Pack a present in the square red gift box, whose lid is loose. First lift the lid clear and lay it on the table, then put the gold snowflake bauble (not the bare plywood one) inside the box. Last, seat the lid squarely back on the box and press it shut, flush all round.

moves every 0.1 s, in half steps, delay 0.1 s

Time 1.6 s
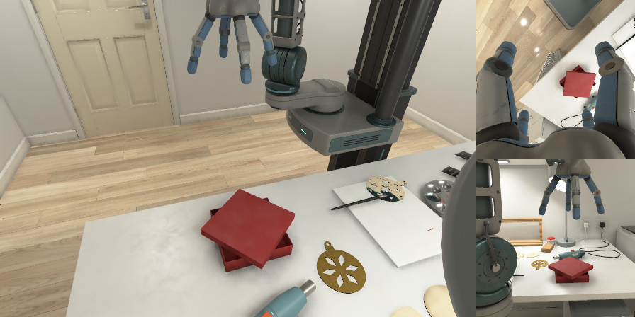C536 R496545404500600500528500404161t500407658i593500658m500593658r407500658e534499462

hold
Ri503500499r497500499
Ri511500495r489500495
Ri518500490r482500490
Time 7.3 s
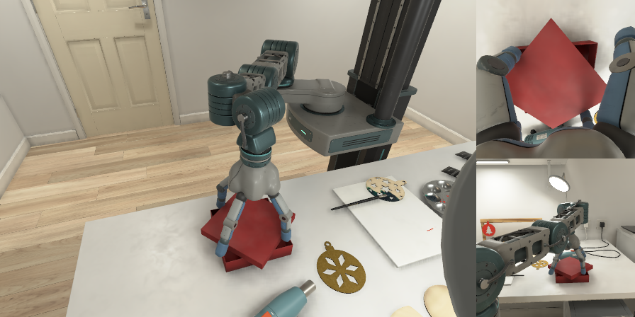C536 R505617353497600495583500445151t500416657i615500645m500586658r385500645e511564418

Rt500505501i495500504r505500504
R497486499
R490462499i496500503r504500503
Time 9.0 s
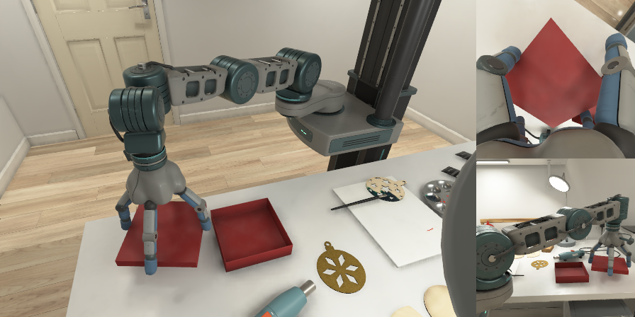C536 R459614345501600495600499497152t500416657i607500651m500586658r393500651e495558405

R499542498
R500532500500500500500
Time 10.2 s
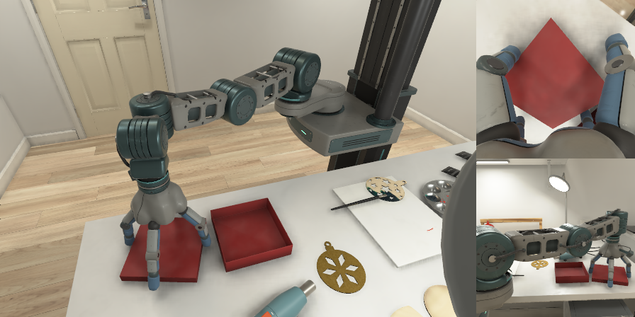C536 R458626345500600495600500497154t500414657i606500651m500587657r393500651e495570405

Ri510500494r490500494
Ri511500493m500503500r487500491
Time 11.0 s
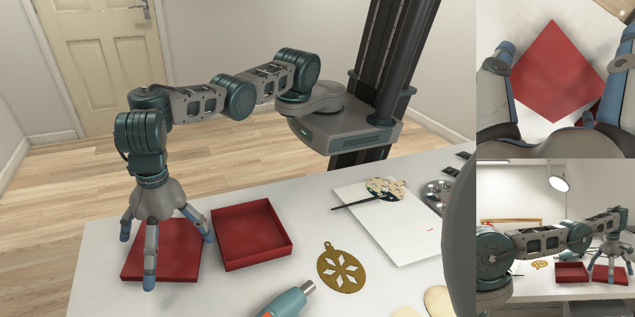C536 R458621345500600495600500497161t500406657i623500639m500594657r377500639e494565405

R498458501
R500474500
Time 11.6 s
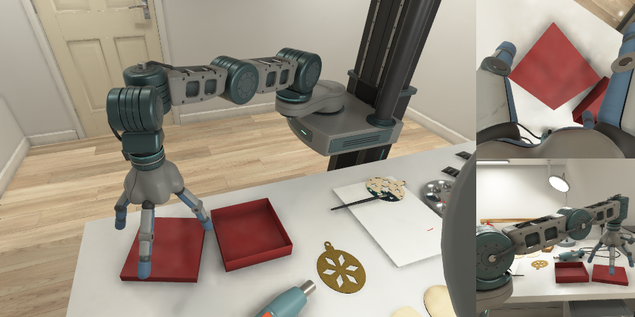C536 R458612345500600495600500497161t500407657i624500638m500594657r376500639e495556405

hold
Ri496500503r504500503
Ri487500510r513500510
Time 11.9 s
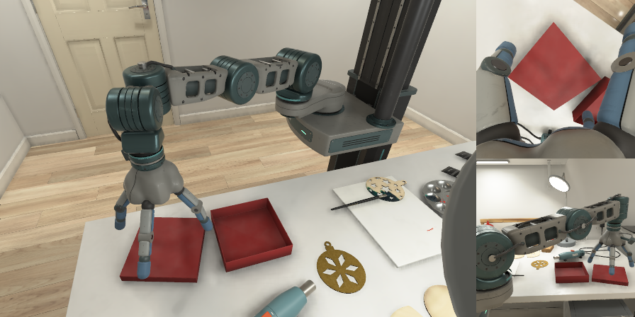C536 R458612345500600495600500497161t500407657i624500638m500594657r376500639e495556405

Ri477500515r523500515
Ri475500515r525500515
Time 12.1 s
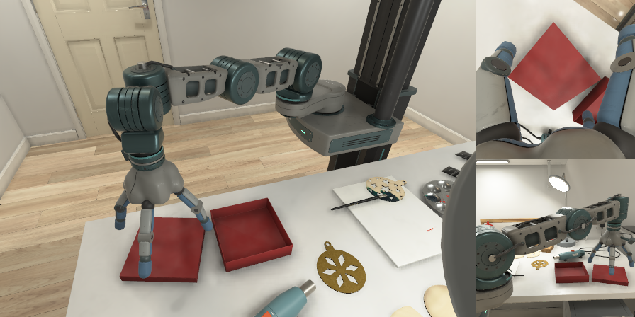C536 R458612345500600495600500497161t500407657i616500644m500594657r384500645e495556405

Ri481500510
Rr510500505
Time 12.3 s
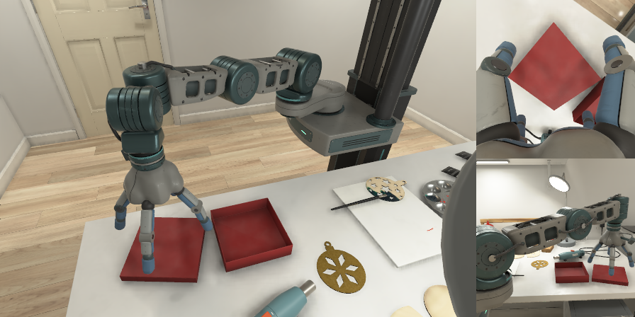C536 R458612345500600495600500497161t500407657i600500654m500594657r400500654e495556405

hold
hold
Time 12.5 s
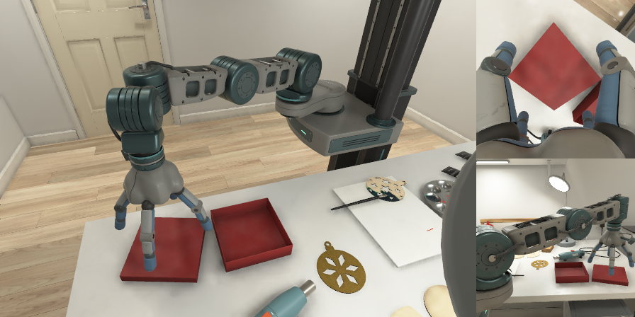C536 R458612345500600495600500497161t500407657i594500657m500594657r405500657e495556405

hold
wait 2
R520494496502504495500t500502500i497500500m500497500r503500500e505472509
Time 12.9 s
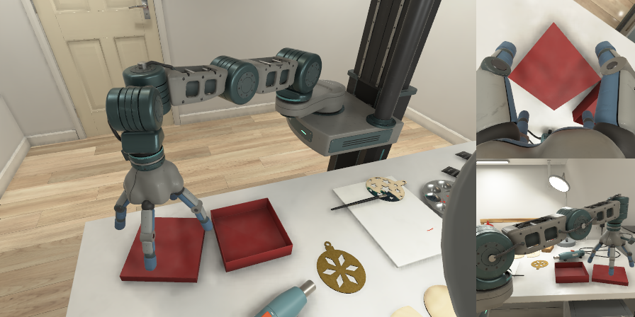C536 R458612345500600495600500497161t500407657i594500657m500594657r406500657e495556405

R545488491502508487500t500513500i487500500m500487500r512500500e515442503
R565484489502512483500i487500500r512500500e533424489
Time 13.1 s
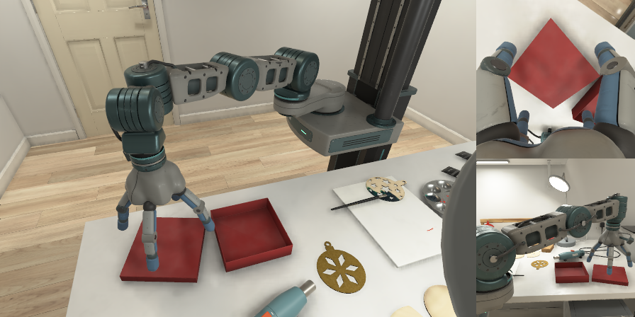C536 R461611344503600495600497495161t500409657i591500657m500592657r408500658e496554405

R578486484504514482500t500512500i488500500m500489500r511500500e558416473
R591488482504516486500t500512500i488500500m500489500r511500500e579408470
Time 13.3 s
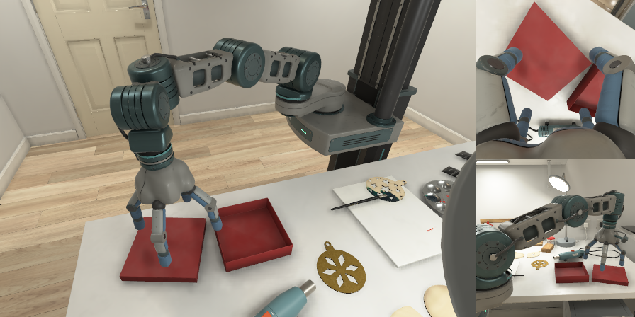C536 R468610343509599496599490490144t500419657i581500657m500582658r417500658e499546404

R599490484503518494500t500513500i488500500m500488500r511500500e586410482
R600496486504518498500t500512500i488500500m500489500r511500500e581424490
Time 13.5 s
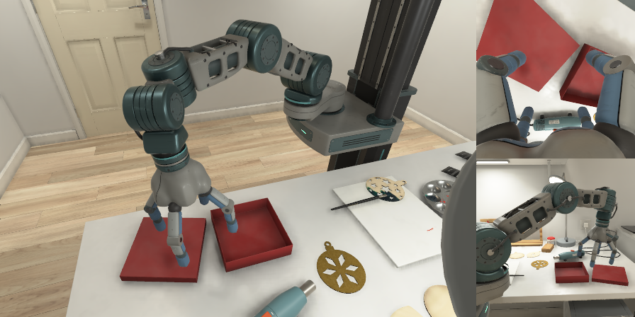C536 R478608341513599496598486484131t500427657i575500657m500576658r423500658e507536401

R600500486504518500500t500512500i488500500m500489500r511500500
R603502484504516500500t500511500i488500500m500488500r511500500
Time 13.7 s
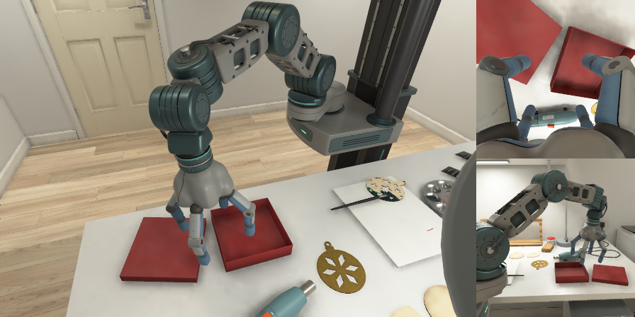C536 R489608340514599496596486477116t500434657i568500657m500569658r430500658e515528400

R603502484504516500500t500505500i495500500m500489500r511500500
R600502483503518501500t500503500i495500500m500495500r504500500
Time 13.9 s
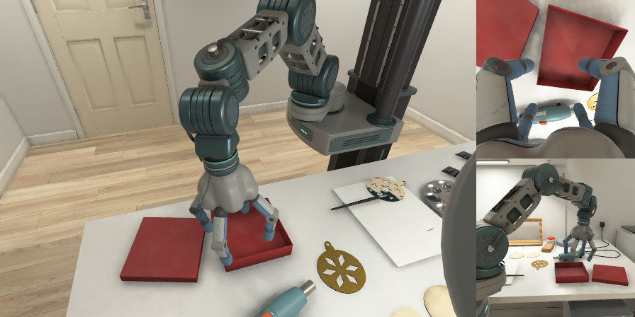C536 R499609338513599497595486471102t500442657i561500657m500562658r437500658e523523399

R602502482502518504500i496500500m500496500r504500500
R602504482503518505500t500502500i497500500
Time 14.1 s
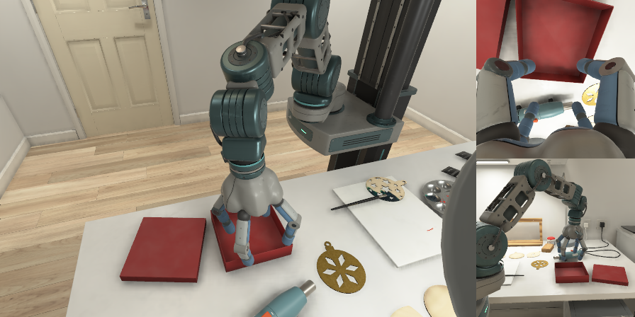C536 R510609336512599496593487465098t500442657i559500657m500559658r440500658e529519399

R602506482504518507500t500501500m500499500r501500500
R601508481505518509500m500499500r502500500
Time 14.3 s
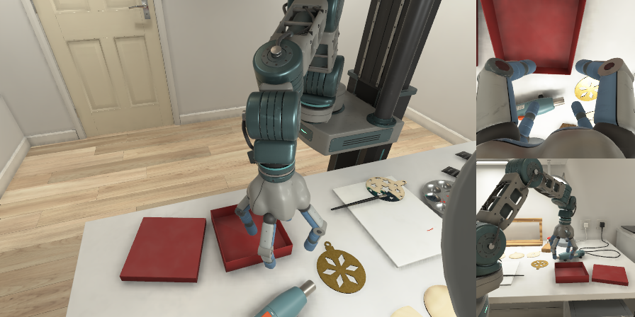C536 R521609334510599497590490458095t500443657i557500657m500557658r441500658e536517398

R602508482505518509500
R598508483505516509500
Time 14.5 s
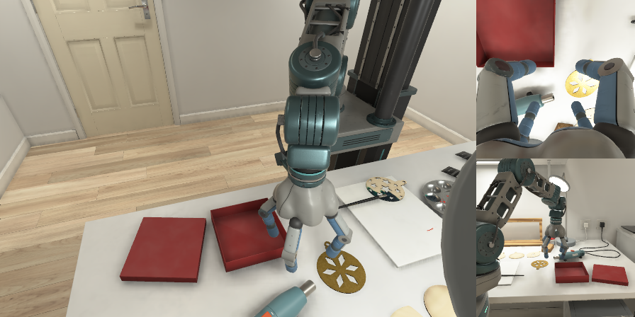C536 R532610332506600498588493452095t500444657i557500657m500557658r442500658e544515397

R592508484505516509500
R577506487502512508500
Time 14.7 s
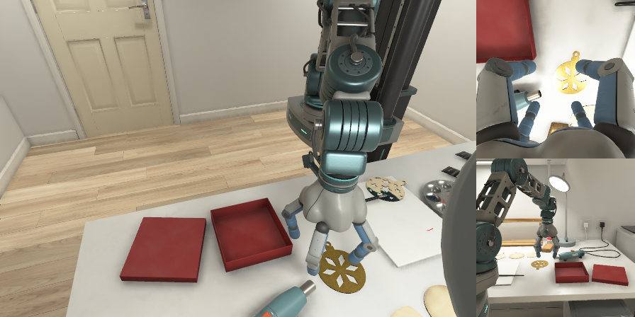C536 R542611331503600499585497447095t500444657i557500657m500557658r443500658e551514395

R557504491500510504500
R531500494501506502500
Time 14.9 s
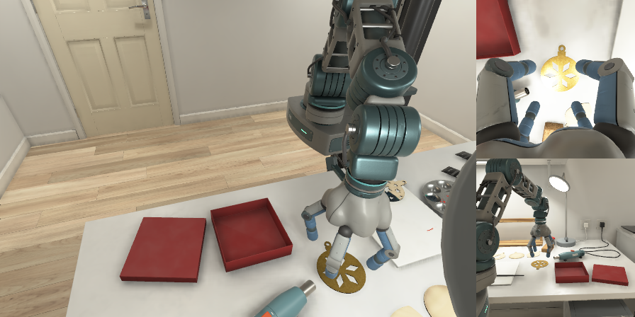C536 R549612329500600500582500443095t500444657i557500657m500557658r443500658e557514394

hold
R502500499
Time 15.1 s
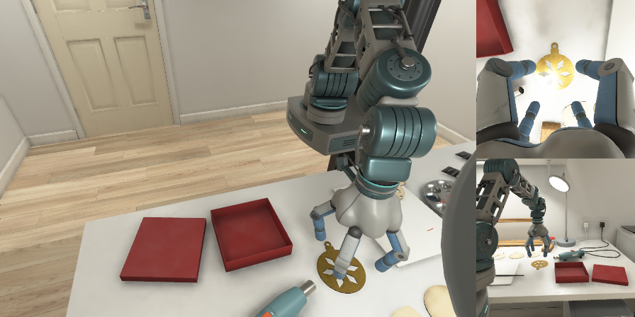C536 R552612329500600500581500441095t500444657i557500657m500557658r443500658e560515393

hold
hold
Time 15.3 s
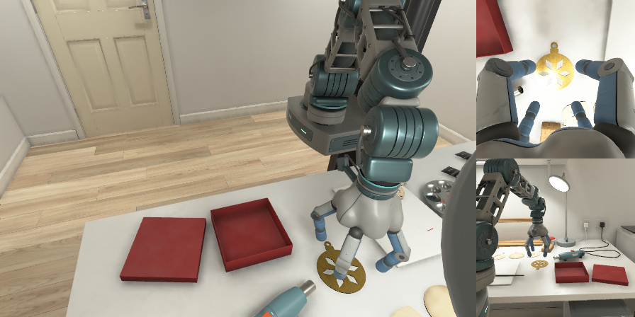C536 R552612329500600500581500441095t500444657i557500657m500557658r443500658e560515393

R498518501
R498538501
R498550501
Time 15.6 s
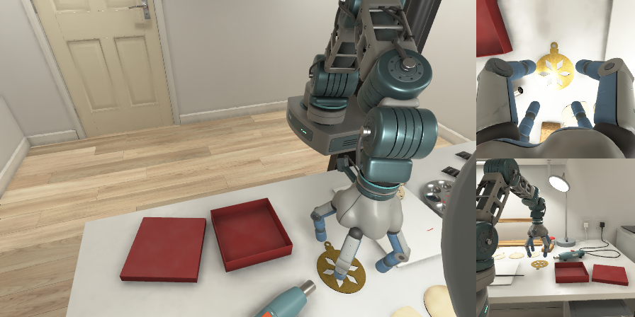C536 R552613329500600500581500442095t500444657i557500657m500557658r443500658e560515392

R497548499
R498538501
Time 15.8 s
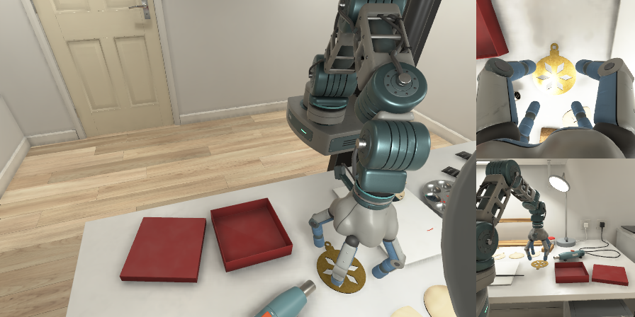C536 R552619329500600500581500442095t500444657i557500657m500557658r443500658e559517390

R500528500
R500520500
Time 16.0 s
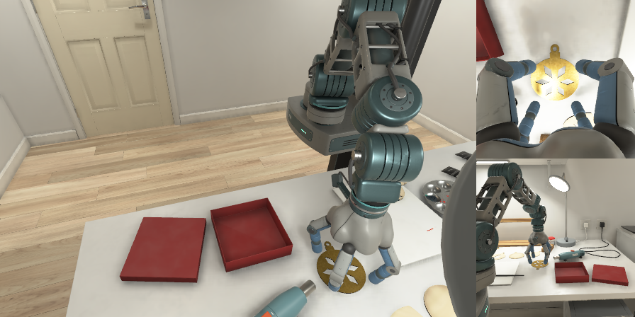C536 R552623329500600501581500442095t500444657i557500657m500557658r443500658e559519389

R500516500
R498510501
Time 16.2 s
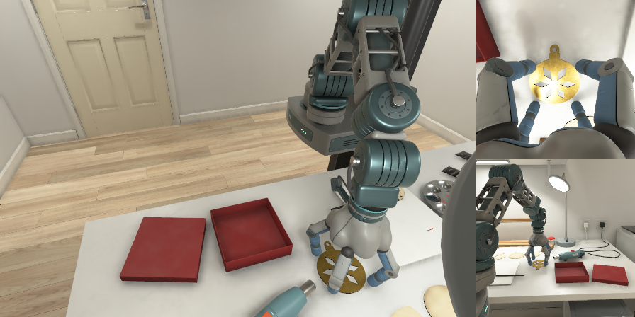C536 R552625329500600500581500442095t500444657i557500657m500557658r443500658e559520388

hold
hold
